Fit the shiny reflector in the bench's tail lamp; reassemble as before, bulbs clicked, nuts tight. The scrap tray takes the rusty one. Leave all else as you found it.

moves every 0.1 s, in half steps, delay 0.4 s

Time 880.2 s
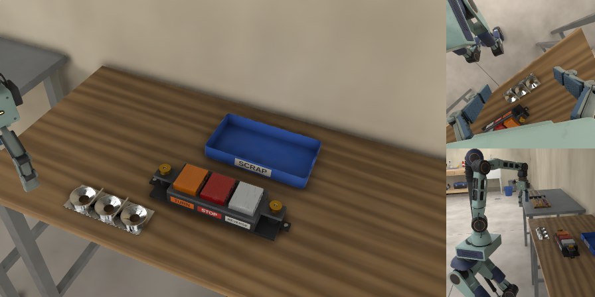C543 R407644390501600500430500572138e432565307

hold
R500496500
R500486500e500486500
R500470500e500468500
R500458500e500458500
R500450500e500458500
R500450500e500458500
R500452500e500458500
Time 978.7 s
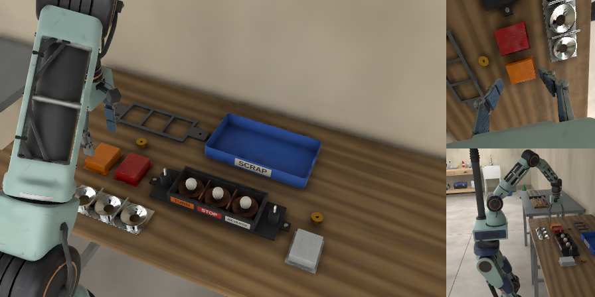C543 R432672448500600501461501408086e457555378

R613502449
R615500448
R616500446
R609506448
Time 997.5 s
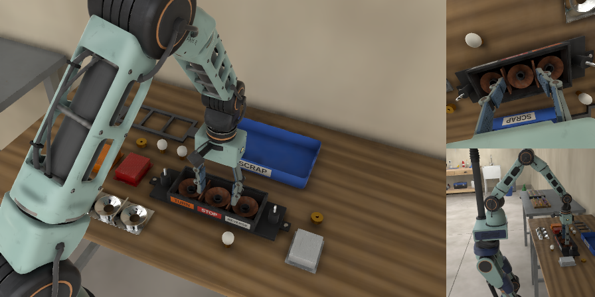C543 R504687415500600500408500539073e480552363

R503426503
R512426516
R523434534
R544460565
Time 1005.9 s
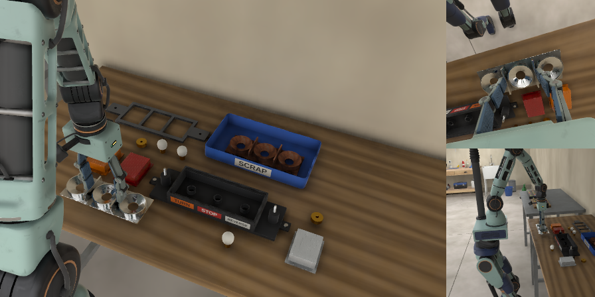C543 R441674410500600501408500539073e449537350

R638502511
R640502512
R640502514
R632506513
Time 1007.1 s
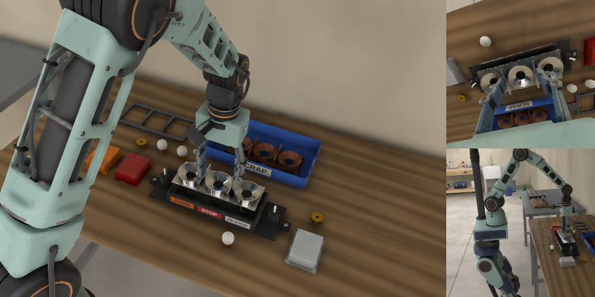C543 R505676415499600500408499539073e476548359

hold
hold
R502498499
hold
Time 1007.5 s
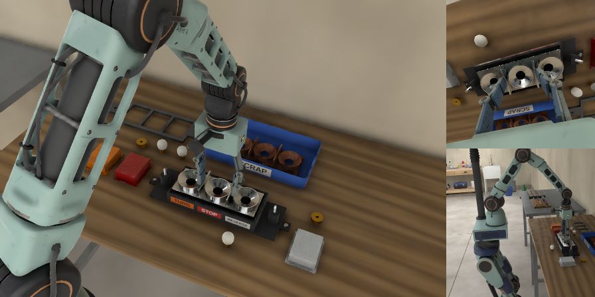C543 R504679416500600500408500539073e476549359

hold
hold
R498510499
R498520499
R500516500
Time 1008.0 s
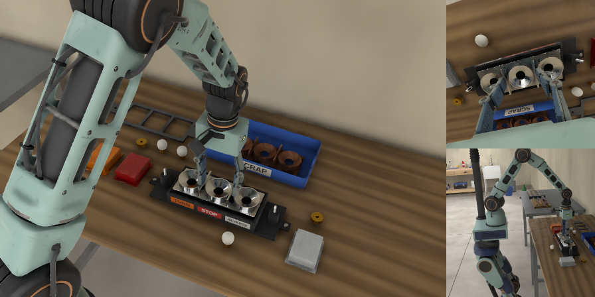C543 R505679415500600500408500539073e476549359

hold
hold
hold
R500512500
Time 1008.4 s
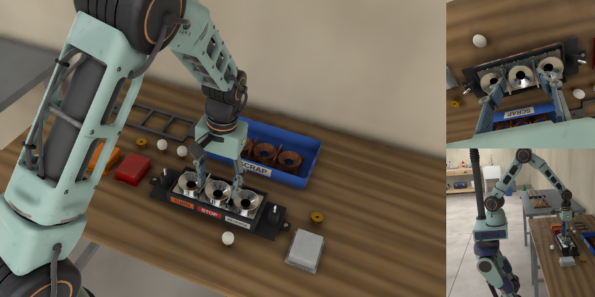C543 R504682415500600500408500539073e477550360

R500522500
R498526499
R498522499
R500514500
hold
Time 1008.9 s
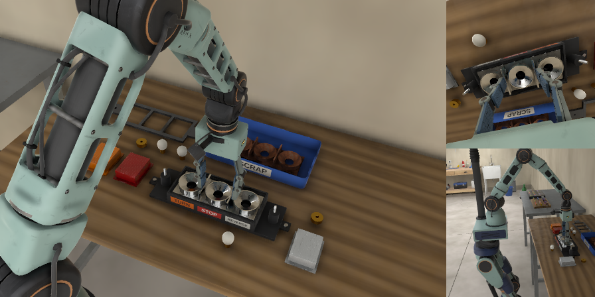C543 R505684415500600500408500539073e478551362

hold
R500502500500500500513
hold
hold
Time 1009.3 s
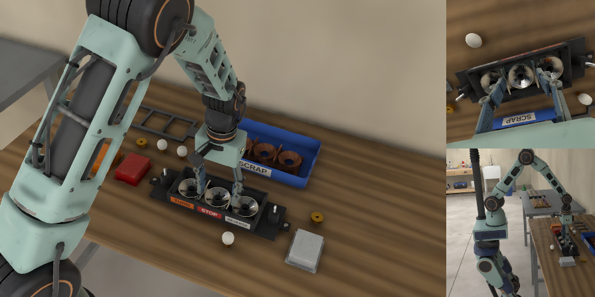C543 R504687415500600500408500539073e479552363

hold
R500482500
R500448500
R494420507500494500500
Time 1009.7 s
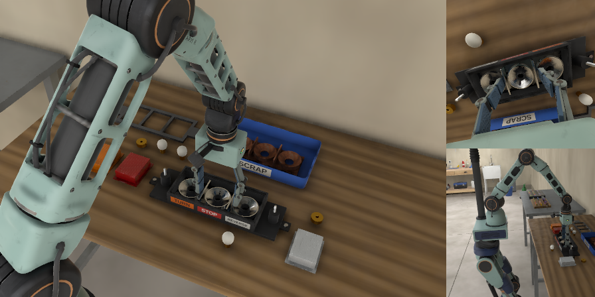C543 R504688415500600500408500539086e479552363

R484410520500480500500
R464428546500456500460
R439460574500426500460
R421488594500406500460
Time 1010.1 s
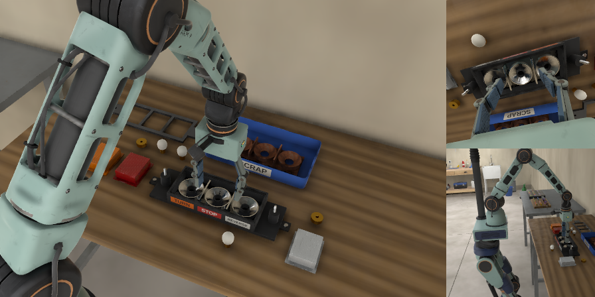C543 R504678416500600500407500538086e476548359

R414500602500396500460
R414502602500396500468
R414500604502396501500
R418510597502402501500
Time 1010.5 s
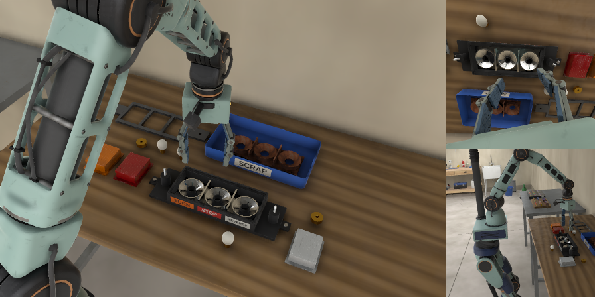C543 R492667430500600500401500488069e473548361

R431530580502418501500
R453548553502444501500
R478558527502472501500
R493548508504490501500
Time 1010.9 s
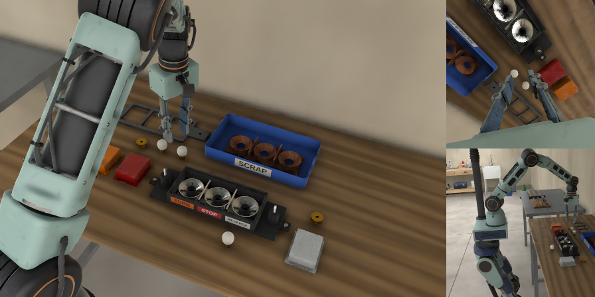C543 R474668452500600499437500422037e474558375

R500524500
hold
hold
hold
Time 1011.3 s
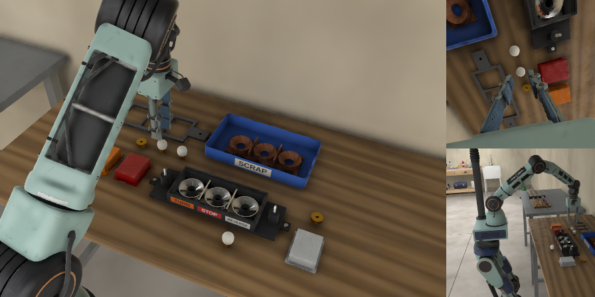C543 R467679460500600499461500408037e474567383

R502518501
R501536498
R501544498
R500536500
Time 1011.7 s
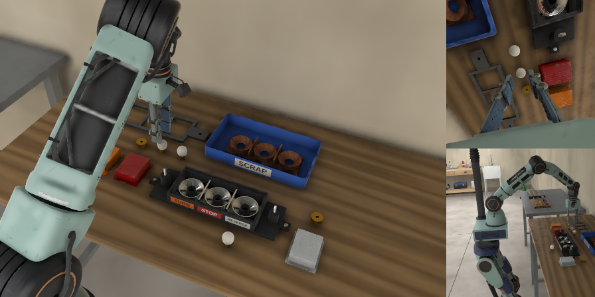C543 R467679459500600500461500408037e474566383

R500522500
hold
hold
R500498500500500500463
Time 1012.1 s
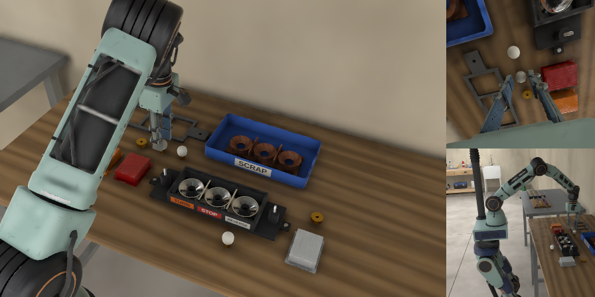C543 R467687459500600500461500408037e475570386

hold
hold
hold
hold
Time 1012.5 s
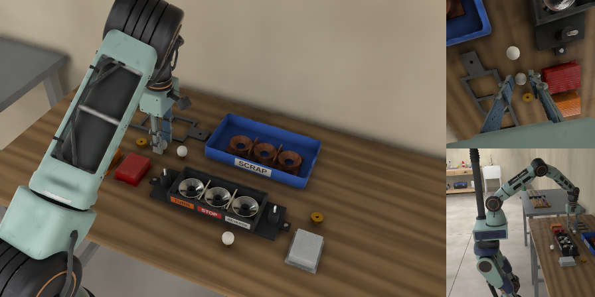C543 R467688459500600500461500408035e475571386

hold
hold
hold
R500466500
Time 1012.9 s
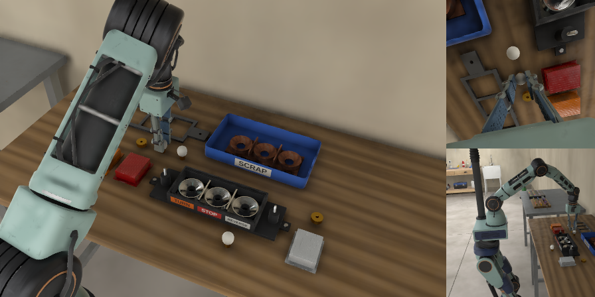C543 R467688459500600500461500408024e475571386

R500430500
R501406496
R508406488
R524434461
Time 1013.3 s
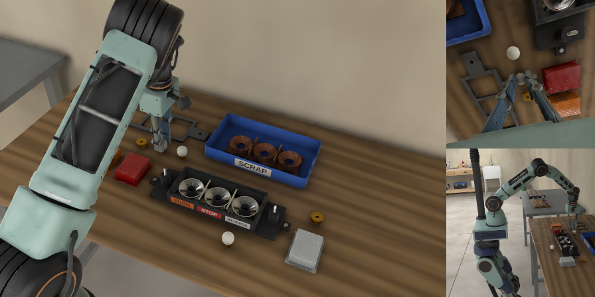C543 R467686459500600500461500408023e475569385

R542468429e520456439
R558492402
R563498389
R562500389498500499500
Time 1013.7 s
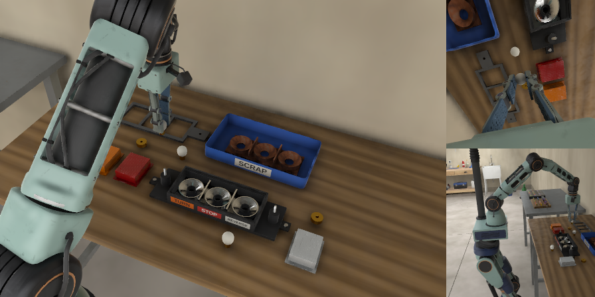C543 R469668456500600501461501408023e474559376

R559506396
R542530427
R525554457
R508562486
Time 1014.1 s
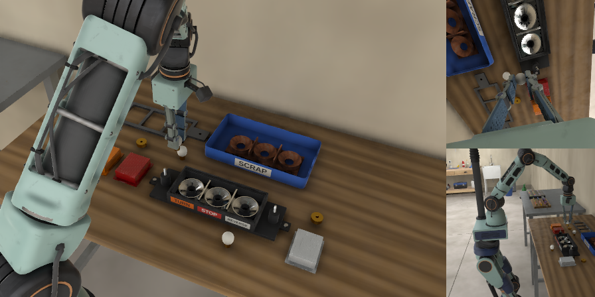C543 R481667436500600501460501408023e477551363

R501554496
R500532500
hold
hold
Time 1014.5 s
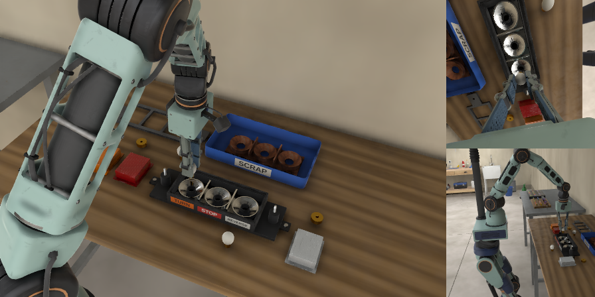C543 R489676422500600500460500408023e481549356

hold
R500514500
R500528500
R498534499
R498532499
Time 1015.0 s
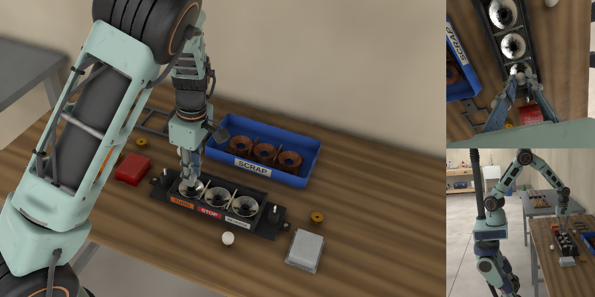C543 R489680422500600500460500408023e482551358

R500528500
R500526500
hold
R500520500
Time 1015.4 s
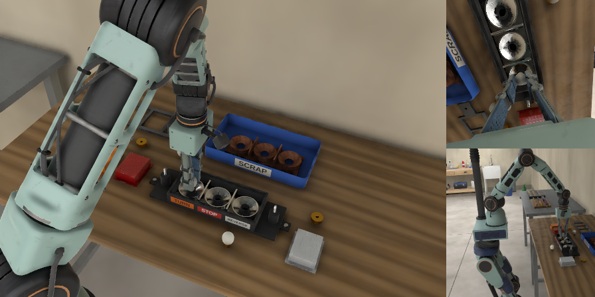C543 R489685422500600500460500408023e483553361

R500506500
R500494500
R500490500
hold
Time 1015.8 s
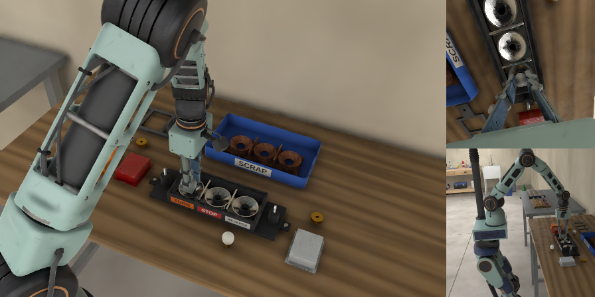C543 R489686422500600500460500408023e483554362

hold
R500490500500500500514
hold
hold
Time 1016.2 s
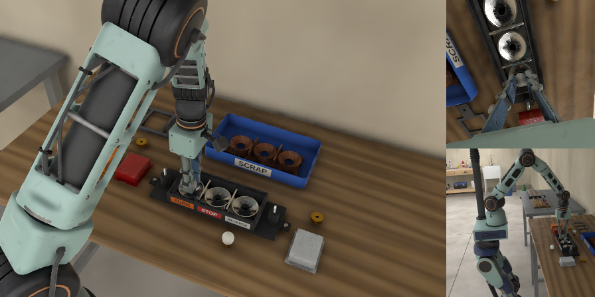C543 R489686422500600500460500408023e483553361

hold
R500484500
R500448500
R498424514
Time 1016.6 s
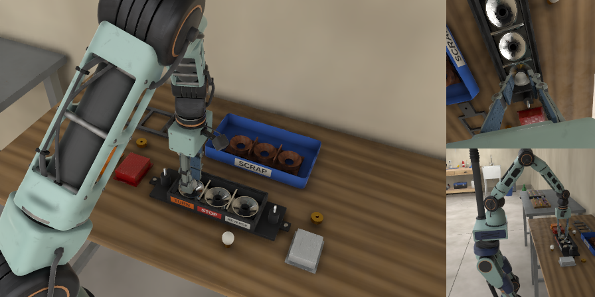C543 R489685422501600501460501408038e483552360

R491422537
R481444572
R473472609
R469506620
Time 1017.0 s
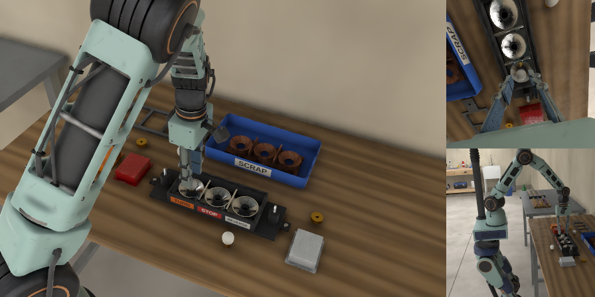C543 R489675423501600501460501408038e480549356

R473532609
R481548574
R489560536502500501500
R497550510
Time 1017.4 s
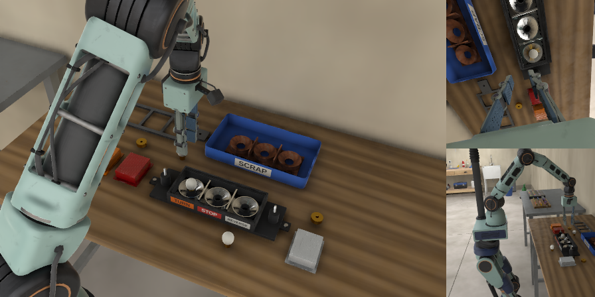C543 R484667440500600500461500408038e479551362

R500526500
hold
hold
R502500501
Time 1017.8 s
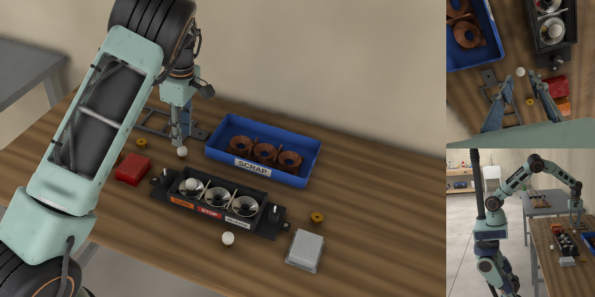C543 R481678453500600499461499408038e480563377

R502510501
R501528498
R501540498
R500542500
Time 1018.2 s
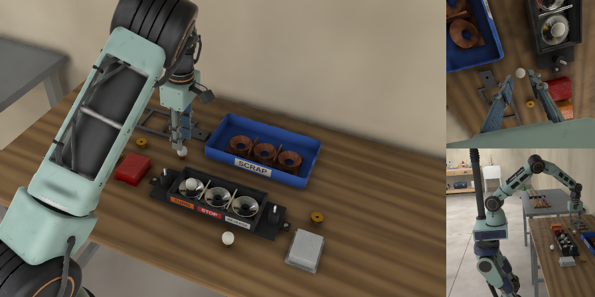C543 R481679453500600500461500408038e480565378

R498530499
R498514499
hold
hold
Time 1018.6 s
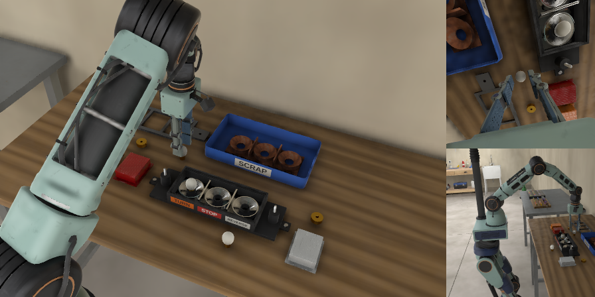C543 R481687453500600500461500408038e481568380

R502500501500500500463
hold
hold
hold
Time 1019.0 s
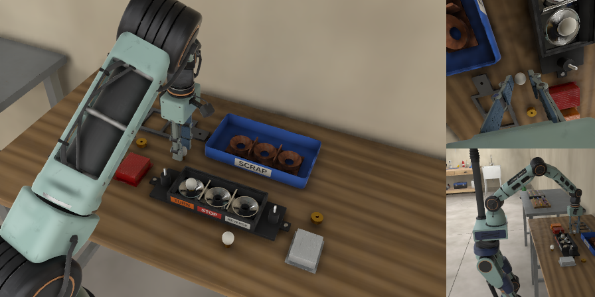C543 R481688453500600500461500408038e481569381

hold
hold
hold
hold
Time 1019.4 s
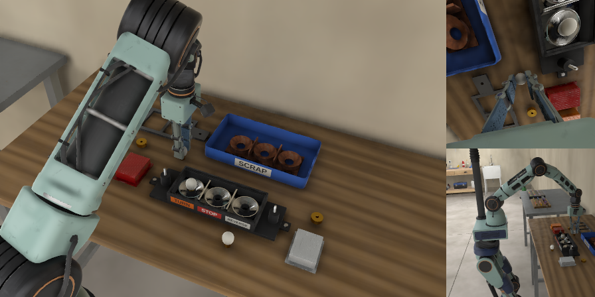C543 R481688453500600500461500408024e481569381

R500464500e502486486
R500428500
R504406495
R508408486
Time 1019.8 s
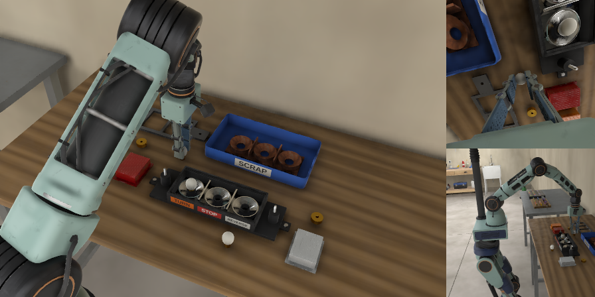C543 R481688453500600500461500408023e481569381

R527434458
R547470426
R564492402
R570498389
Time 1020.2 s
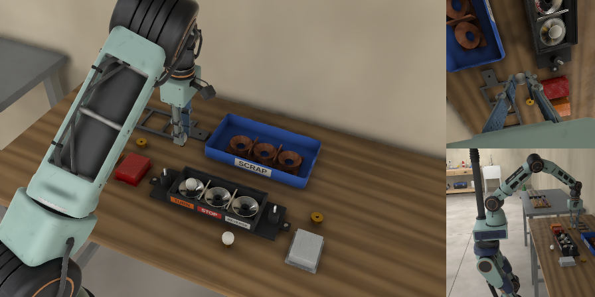C543 R482671452500600501461501408023e480560374

R570500389
R566506396
R547528424
R527552458
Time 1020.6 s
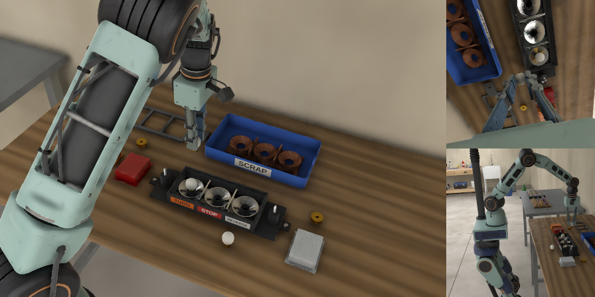C543 R494667433500600501461501408023e482551358

R511564482
R504556495
R498534499
hold
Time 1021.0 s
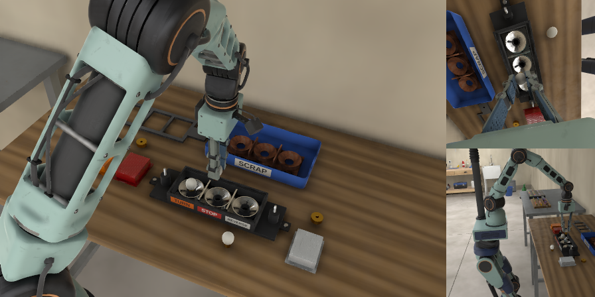C543 R504672416499600500461500408023e485549350

hold
hold
R499512502
R499526502
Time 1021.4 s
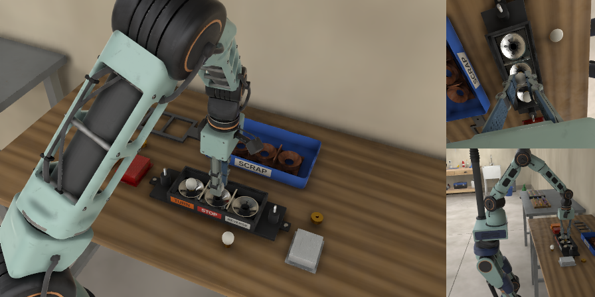C543 R505680415500600500460500408023e488552353

R499534502
R500534500
R502528501
R500526500
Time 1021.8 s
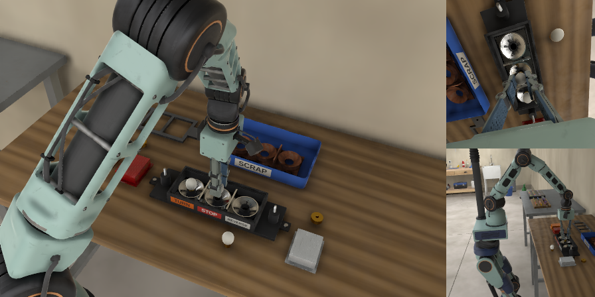C543 R505683415500600500461500408023e489553354

hold
R500522500
R500508500
R500494500
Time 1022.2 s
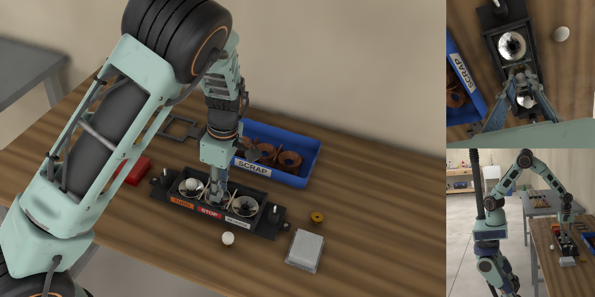C543 R505686415500600500461500408023e490554356

R500492500500498500500
hold
R501490502
hold
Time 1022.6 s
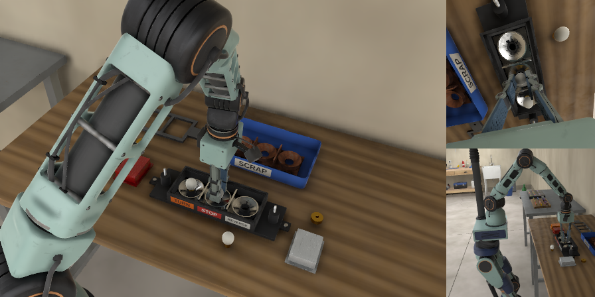C543 R505686415500600500460500408023e489554355

R501490502500500500514
hold
hold
hold
hold
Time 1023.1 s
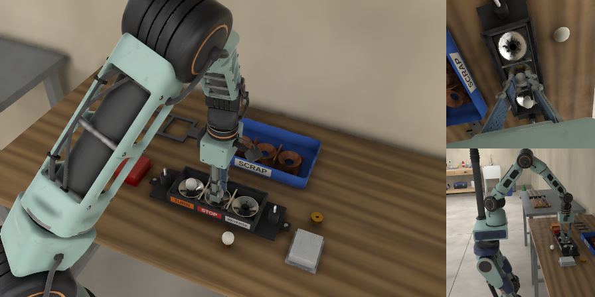C543 R505686415500600500461500408023e489554355

R500494500
hold
hold
R501496498
R500466500
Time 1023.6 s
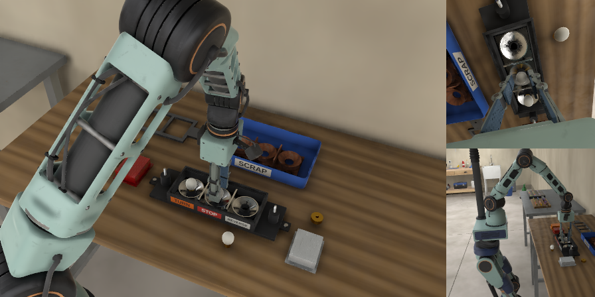C543 R505685416500600501461501408038e489554355

R501436496
R505422476
R511428449
R517458413
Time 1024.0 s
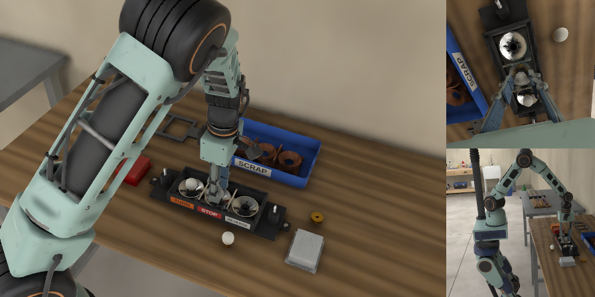C543 R505682415500600500461500408038e488552353

R520488387
R519516391
R517538411498500499500
R511552449
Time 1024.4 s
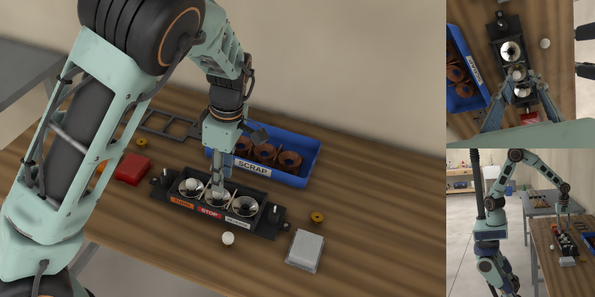C543 R506668408500600501461501408038e482546345

R504554480
R499536496
hold
hold
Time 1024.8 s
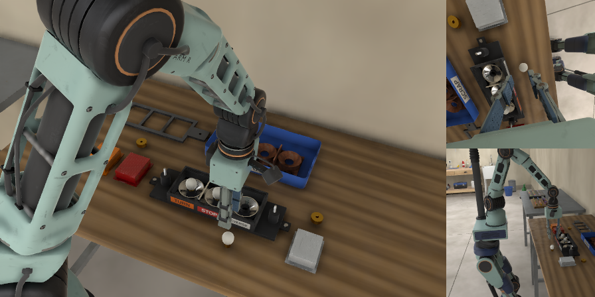C543 R510673386500600501461501408038e478541334

hold
R500518500
R500536500
R498544499
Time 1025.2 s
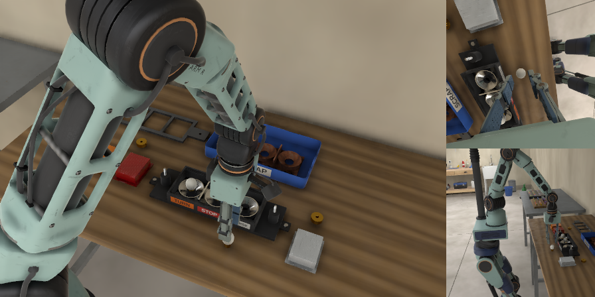C543 R510679385500600500461500408038e482543336

R498538499
R500522500
hold
hold
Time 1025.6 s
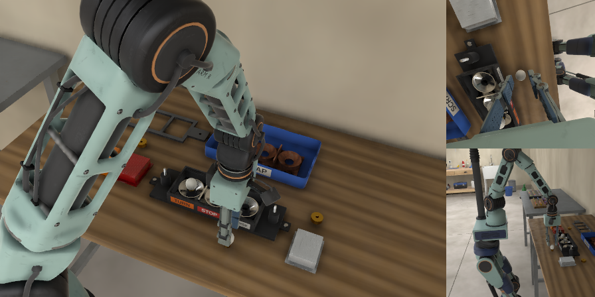C543 R511684385500600500461500408038e485545337

R500498500500500500463
hold
hold
hold
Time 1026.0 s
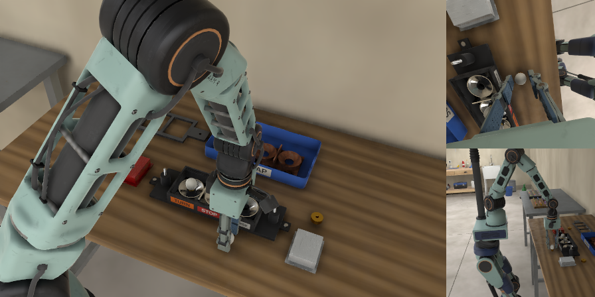C543 R510688385500600500461500408038e488547340

hold
hold
hold
hold
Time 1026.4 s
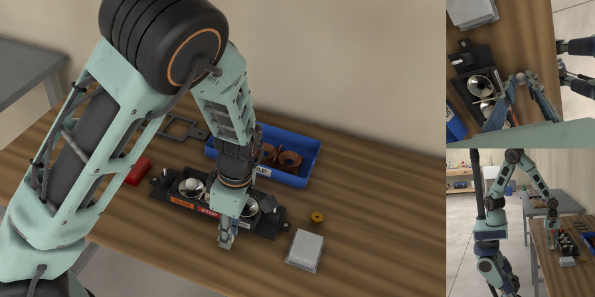C543 R510688385500600500461500408024e488547340

R500468500
R500434500
R501410502
R505406510
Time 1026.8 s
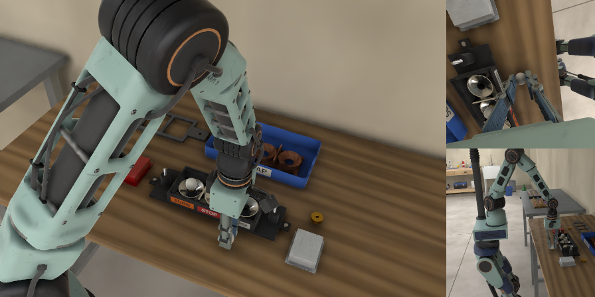C543 R510688385500600500461500408024e488547340

R519432537
R530468567
R542492593e555536539
R542504598e561544547
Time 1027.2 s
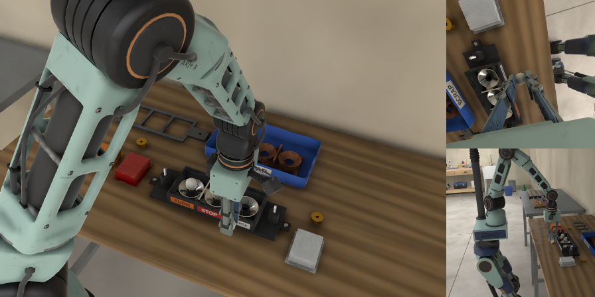C543 R511671386500600500461500408024e477540333

R531532572
R517558540
R506562516
R501552502
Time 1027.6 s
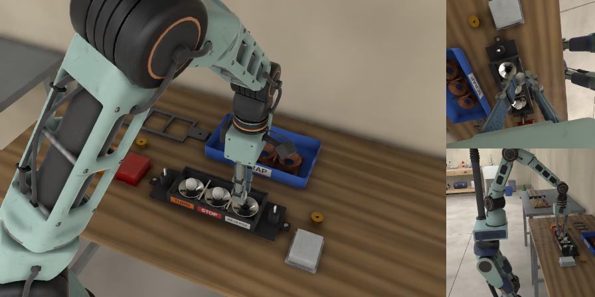C543 R518667403499600499461499408024e486547340

R501528498
R501510498
hold
hold
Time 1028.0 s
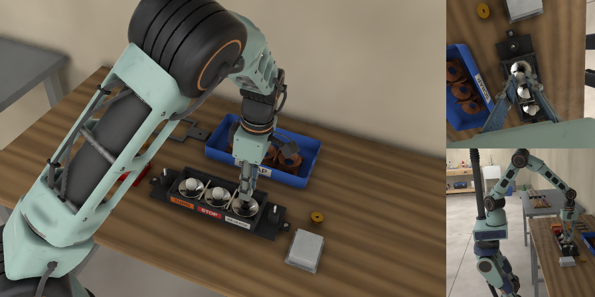C543 R521679409500600499461499408024e493553347

R498514499500502500500
R498528499
R500534500
R500534500
R500528500
